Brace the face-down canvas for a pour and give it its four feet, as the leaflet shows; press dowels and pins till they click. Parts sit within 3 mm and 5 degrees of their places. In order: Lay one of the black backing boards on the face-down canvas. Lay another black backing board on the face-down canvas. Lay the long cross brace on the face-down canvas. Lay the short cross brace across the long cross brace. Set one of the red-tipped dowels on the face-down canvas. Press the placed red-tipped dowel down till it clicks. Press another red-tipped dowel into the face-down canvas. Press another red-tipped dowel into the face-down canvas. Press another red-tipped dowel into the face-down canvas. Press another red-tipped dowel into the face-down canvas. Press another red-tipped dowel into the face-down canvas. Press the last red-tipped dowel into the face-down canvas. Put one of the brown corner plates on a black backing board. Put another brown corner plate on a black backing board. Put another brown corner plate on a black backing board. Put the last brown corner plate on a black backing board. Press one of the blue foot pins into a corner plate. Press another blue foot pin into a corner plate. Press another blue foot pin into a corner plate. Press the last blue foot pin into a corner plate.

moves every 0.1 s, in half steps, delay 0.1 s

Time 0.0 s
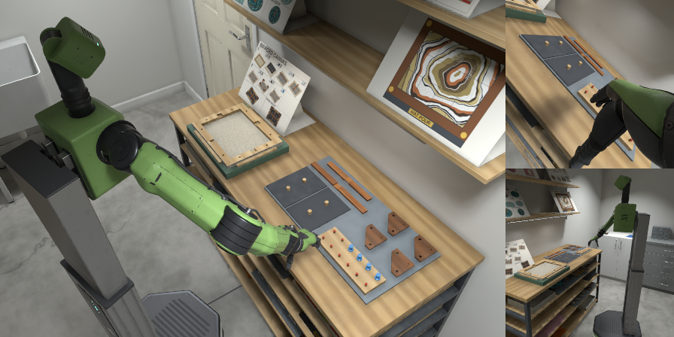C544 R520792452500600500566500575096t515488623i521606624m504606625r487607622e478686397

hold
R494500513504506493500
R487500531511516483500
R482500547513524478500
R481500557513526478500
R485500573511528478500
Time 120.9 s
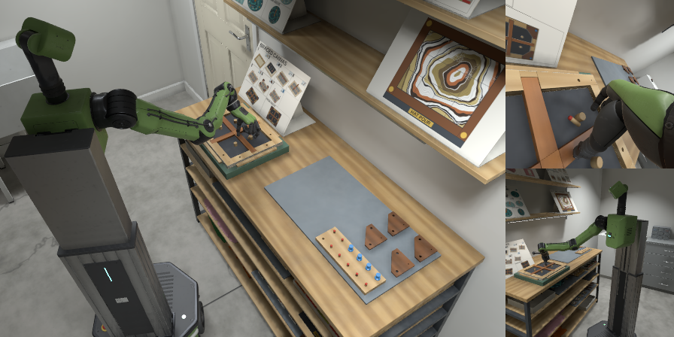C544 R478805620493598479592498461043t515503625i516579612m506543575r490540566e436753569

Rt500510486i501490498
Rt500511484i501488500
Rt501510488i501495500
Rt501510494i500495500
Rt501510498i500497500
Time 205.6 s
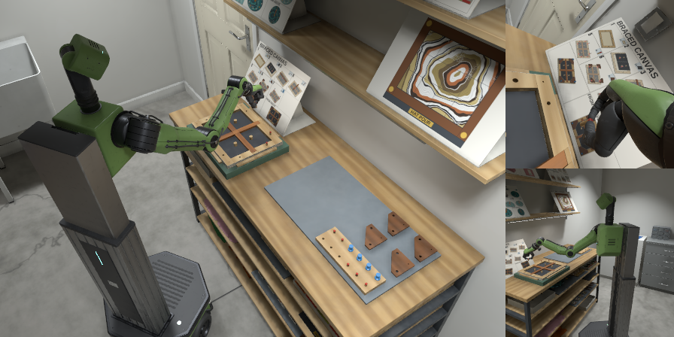C544 R490793659527596498536492593000t518536606i519554608m507545563r490543556e438770576

R497500501500500500500
hold
R500500500
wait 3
R476506522501494503500
R453512544503490504500
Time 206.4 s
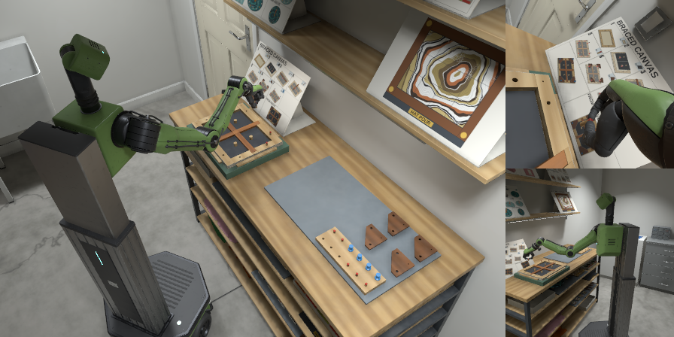C544 R490793659527596498536492593000t518536606i519554608m507545563r490543556e438770576

R443516551503488504500
R448520544503488504500
R467528529
R483532512502496501500
R493522506
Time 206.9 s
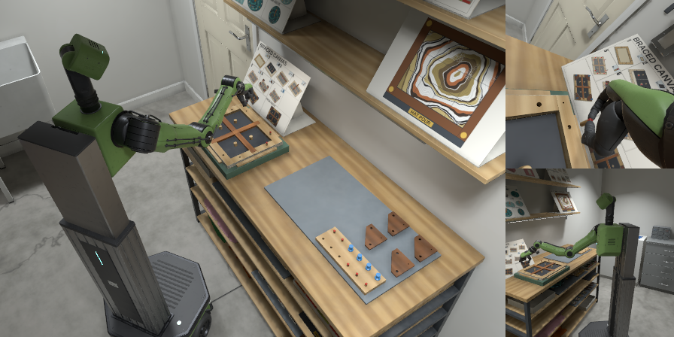C544 R478798670524597502527491596000t518536606i519554608m507545563r490543556e431769581

R496508503
hold
hold
hold
hold
hold
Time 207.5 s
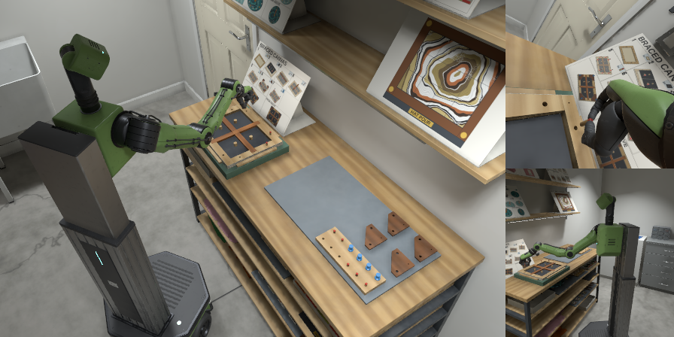C544 R477801671524597503526491596000t518536606i519554608m507545563r490543556e430770581

R501502498t500506498i502493495
hold
hold
hold
R500506500
R501512498
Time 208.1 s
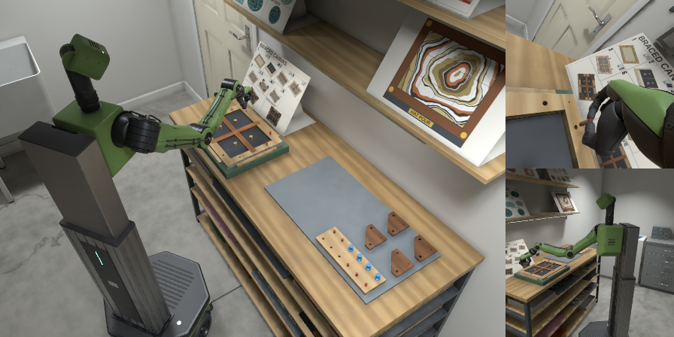C544 R477801670524597503526491596000t517536606i521554607m507545563r490543556e431770581

R501516498
R502512501
R500510500
R500506500
R500508500
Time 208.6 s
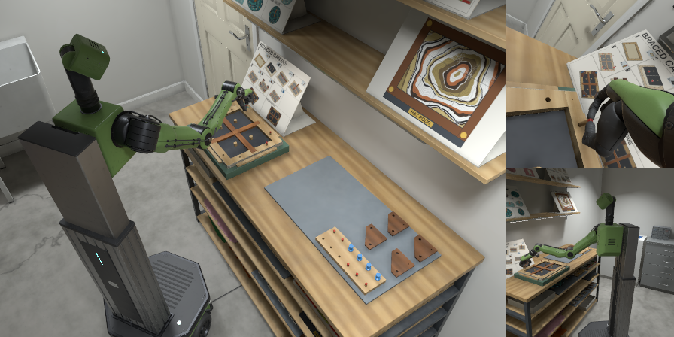C544 R478804670524597503526491596000t517536606i521554607m507545563r490543556e430771580

R500508500t503507497
hold
hold
hold
R500506500t502510496i500491495
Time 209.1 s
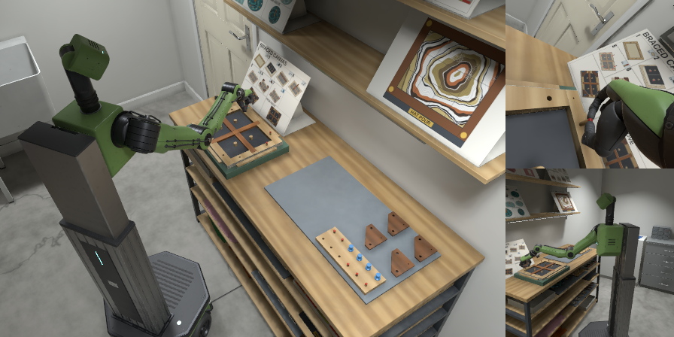C544 R478805670524597503526490596000t517536606i521554607m507545563r490543556e430771580

R498508499t502511495i500490494
R498510499
hold
R500512500
hold
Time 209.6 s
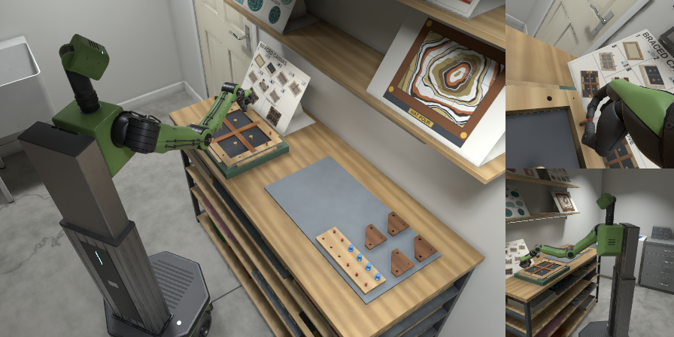C544 R478805670524597504526490596000t517536606i522554607m507545563r490543556e430771580

hold
R498504499
R500496500
R500492500
R502490501t504511494
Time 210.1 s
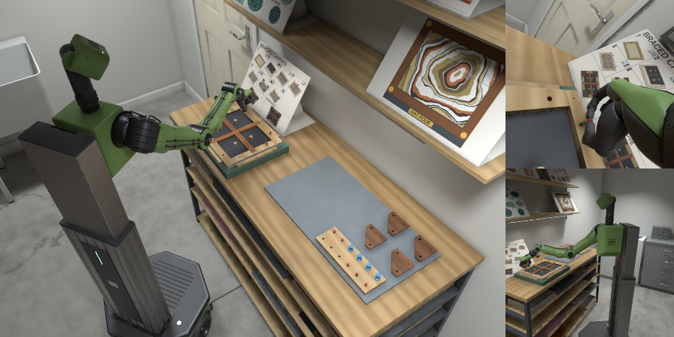C544 R478805670524597503526491596000t517536606i522554607m507545563r490543556e430771580

hold
R502500501
R502506501
R500506500
R500506500
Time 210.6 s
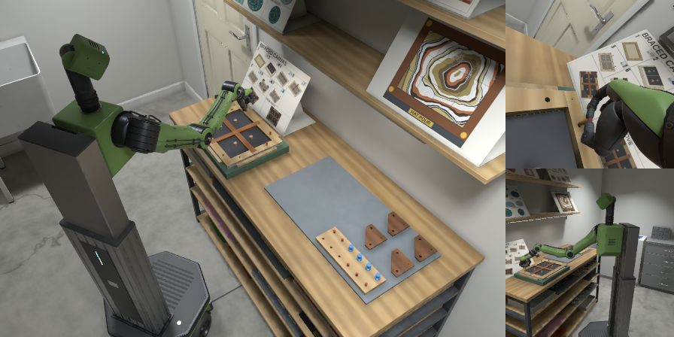C544 R478804671524597503526491596000t519536606i522554608m507545563r490543556e431770581

R500508500
Ri499489493
hold
hold
Rt503511495i502491495
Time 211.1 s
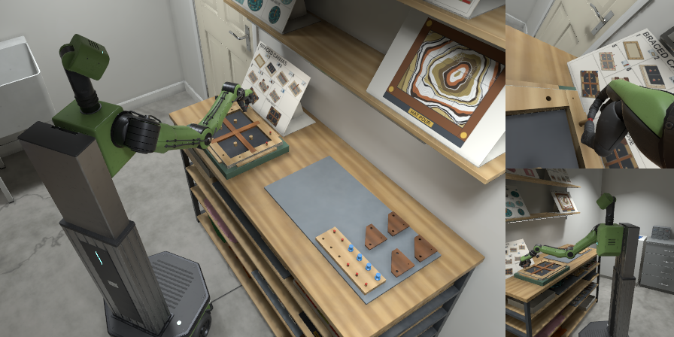C544 R478805671524597503526490596000t519536606i519554607m507545563r490543556e431770581

hold
R498506499
Ri500489493
R497510496
R499512497
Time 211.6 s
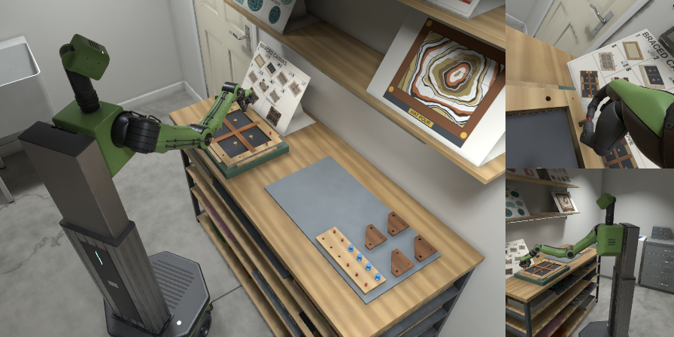C544 R478805671524597503526490596000t520536606i521554608m507545563r490543556e430770580

hold
hold
R500502500i502490494
R502494501
R502490501
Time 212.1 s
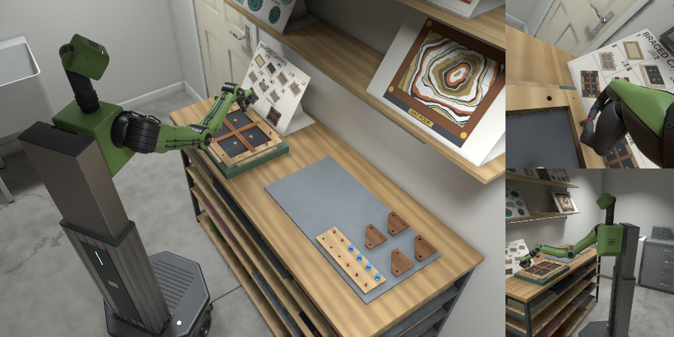C544 R478805670524597503526491596000t520537606i519554607m507545563r490543556e430770581

R503490499500502500500t500506497i501493496
Rt499503499i501496498
R503500499
R502504501
R500506500
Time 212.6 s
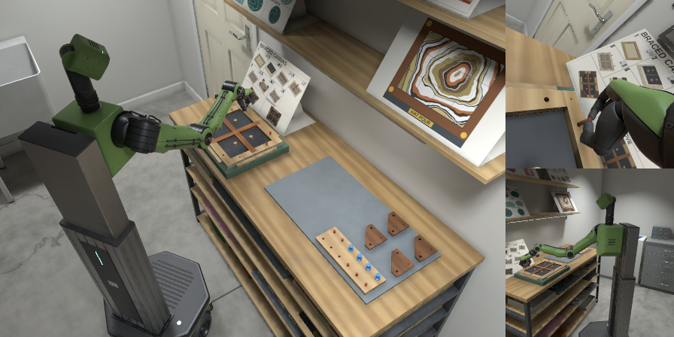C544 R478804670524597503527491596000t520536606i519554608m507545563r490543556e431770581

R500508500
R500508500
hold
hold
R498504499
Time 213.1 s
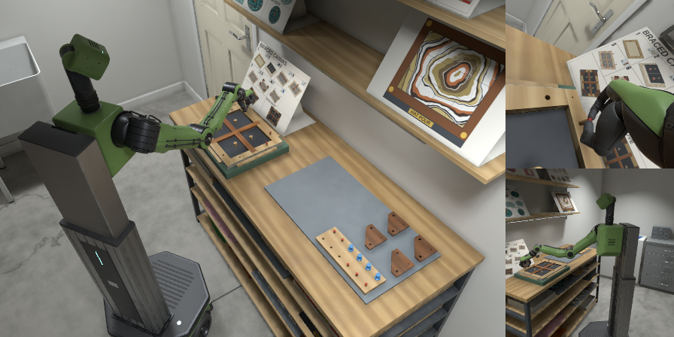C544 R479806670524597503527491596000t519536606i519554608m507545563r490543556e431770580

R496506498
R496506498
R498506499t500506497i501495497
Rt500507497i501493496
Rt500508496
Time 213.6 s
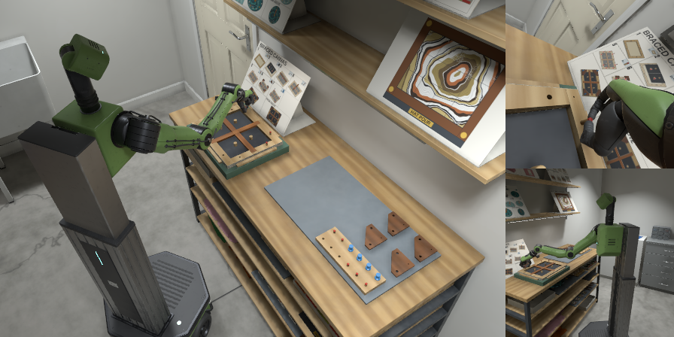C544 R478806670524597503527490596000t519536606i519554607m507545563r490543556e430771580

Rt500509496i501491495
Rt501510495i502490494
Rt501512493i503488492
Rt502517490i504484489
R500506500t502518489i504483488
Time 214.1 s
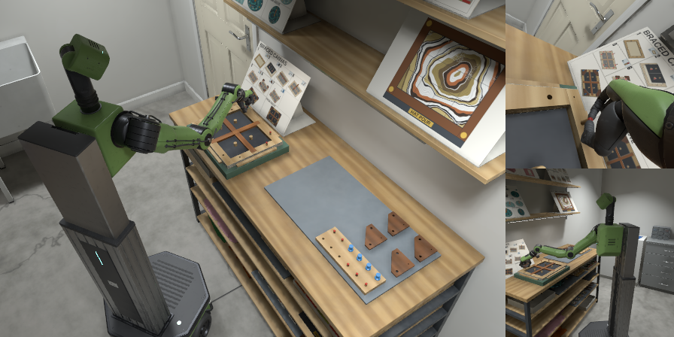C544 R478806670524597503527490596000t519537606i519554607m507545563r490543556e430771580

R500508500i504482488
R501512498
R501516498
R501520498
R502524496
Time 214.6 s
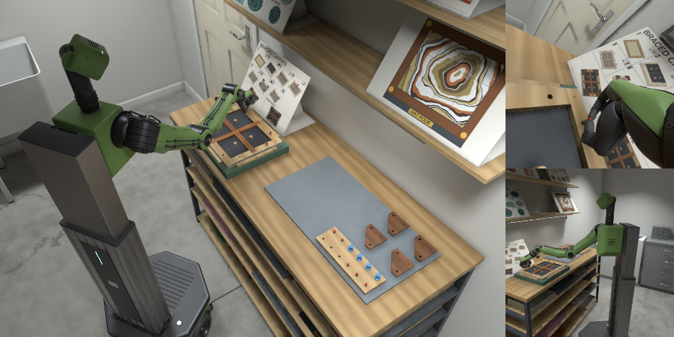C544 R478807670524597504527490596000t519537606i519554607m507545563r490543556e430771580

R502528496
hold
hold
R501512498
R498506499
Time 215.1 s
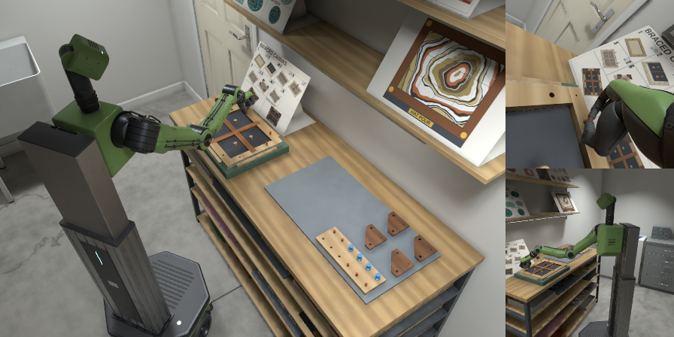C544 R478808670524597504527490596000t519537605i519554607m507545563r490543556e430771580

R498502499
R498502499
hold
R498502499
hold
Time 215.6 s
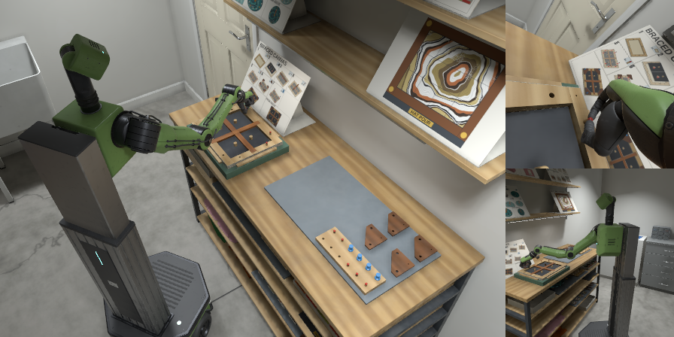C544 R478808670523597503527491596000t519537606i519554608m507545563r490543556e430771580

hold
Rt500510495i502490494
Rt501500500i500499500
Rt500498500i500501500
Rt500497500i499503500
Rt500496500i499503499
Rt500494500i499508499m500499503r500499502
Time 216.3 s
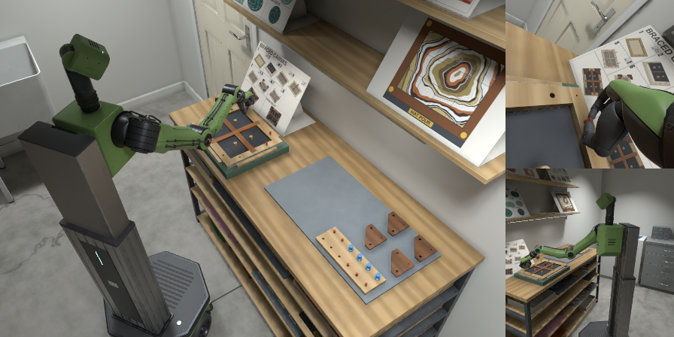C544 R478808670523597503527491596000t519535606i519556608m507545563r490543556e430771580

R500498500500500500500t499496501m500499506r500498506
Rt499498500i499505500r500497507
Rt499500500m499500506r500498506
Rm499500506r500499504
R502494501r500500503
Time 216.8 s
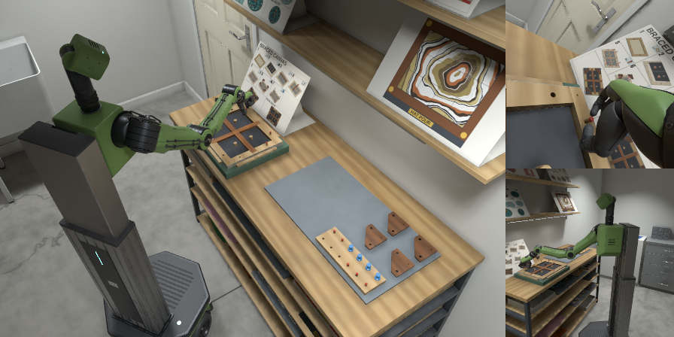C544 R478808670523597503527491596008t518530606i518564607m507544569r490540563e430771580

R500486500
R500486500i500499500
hold
hold
hold
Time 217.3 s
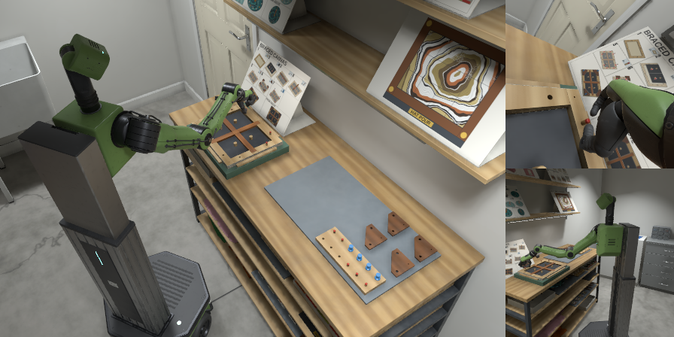C544 R478806670523597503527491596008t518530606i518564608m506543574r490540566e430771580

R500488500
R501476498
R510468494500502500500
R524470482498506499500
R547480467498512499500
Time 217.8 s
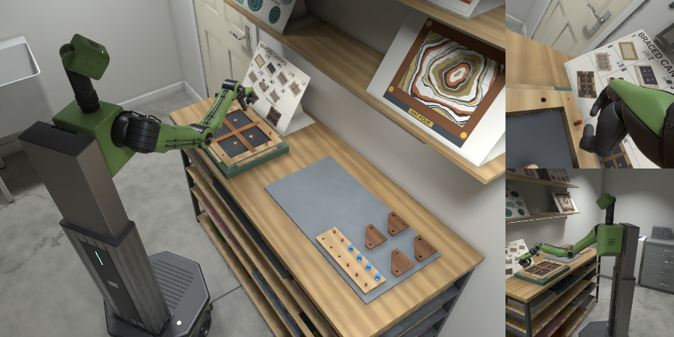C544 R480800668524597502529491595008t518530606i518564608m506543574r490540566e432770580

R566494449498520499500
R575500440498522499500
R577498435498524499500
R576498432498524499500
R577498430499524497500
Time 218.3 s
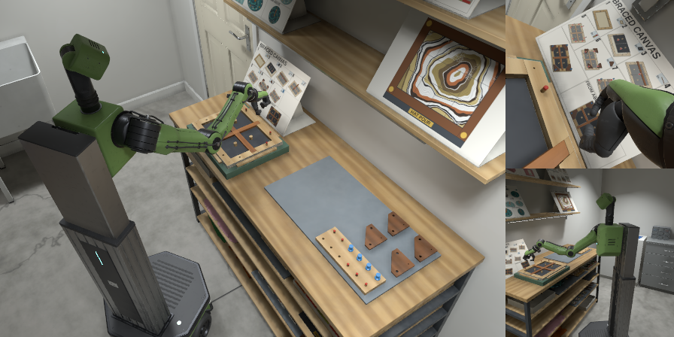C544 R500799652524597495548492587008t518530606i518564608m506543574r490540566e442771571

R576496427499524497500
R574496427498524499500
R569496429498524499500
R560496433499522497500
R537496460499512497500
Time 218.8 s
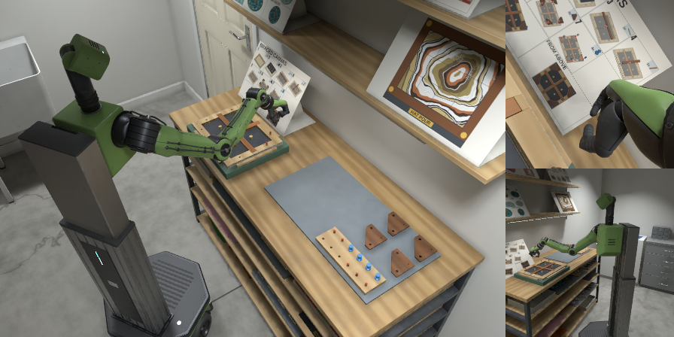C544 R519798633524596489566492574008t518530606i518564608m506543574r490540566e452771561

R511498485498504499500
hold
R500500500
R501500498
hold
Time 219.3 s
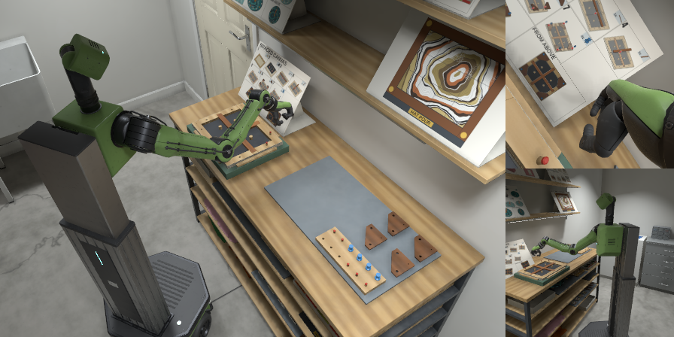C544 R520798631524596488568492573008t518530606i518564608m506543574r490540566e452771560

hold
B498500496
B492500484
B484500467
R499496493 B476501451
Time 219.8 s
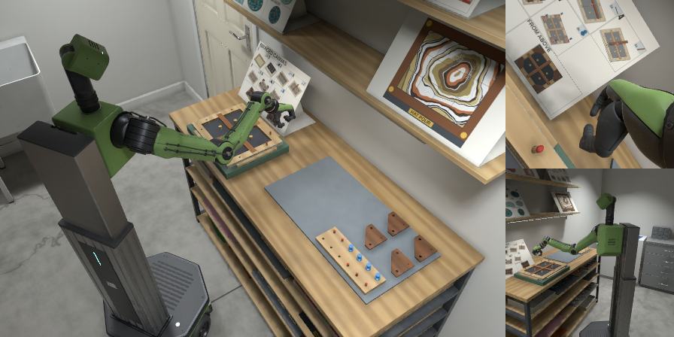C544 R523798624524596487570493571008t518530606i518564608m506543574r490540566e453771557

R499496491 B471502440
B468502435
B468502437
B471502442
B476501451
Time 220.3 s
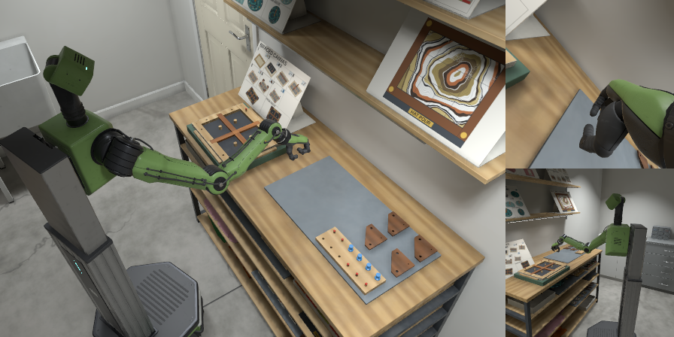C544 R532798562520596481586492551008t518530606i518564608m506543574r490540566e447771513

B482501466
B491500482
R501502506 B499500491
B506500487
B512500472
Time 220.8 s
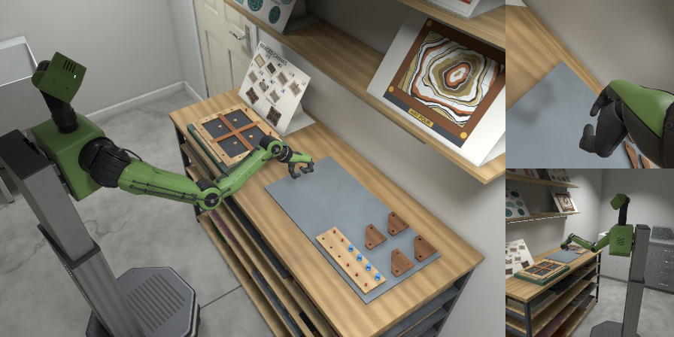C544 R533798544518596480589492544008t518530606i518564608m506543574r490540566e445771502

R502500496 B518500458
R502500494 B523499446
B526499436
B529498430
B531498427
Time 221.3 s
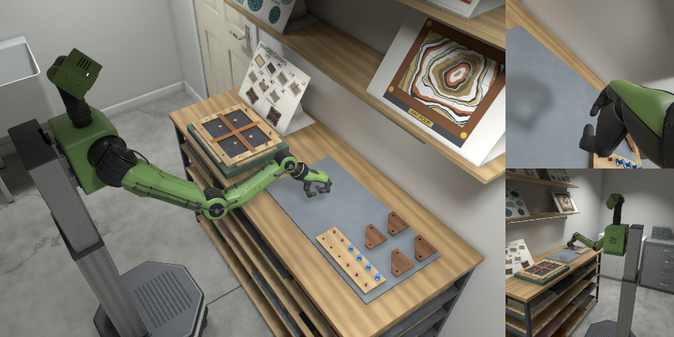C544 R547798510514596476597492525008t518530606i518564608m506543574r490540566e452771487

R500500498 B531498426
B530498428
B528498432
B525498439
B521499450
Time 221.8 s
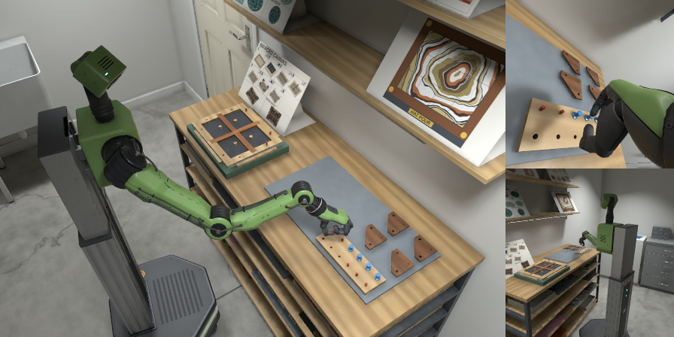C544 R554798464507596474600492498008t518530606i518564608m506543574r490540566e456771468

R498498501 B516499463
R499498503 B511499475
B505500488
R499498503
hold
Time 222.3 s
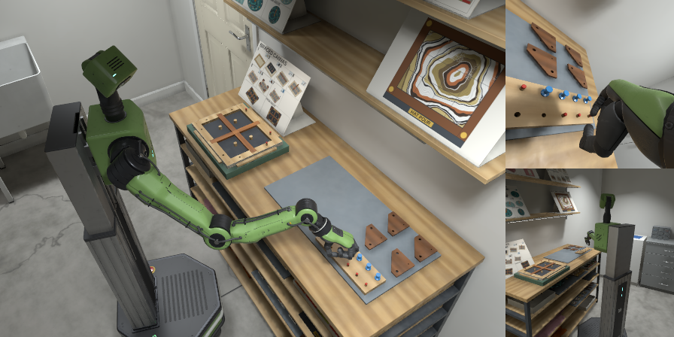C544 R554798450505596473599492490008t518530606i518564608m506543574r490540566e456771462

hold
hold
hold
hold
hold
R521516505500496500500
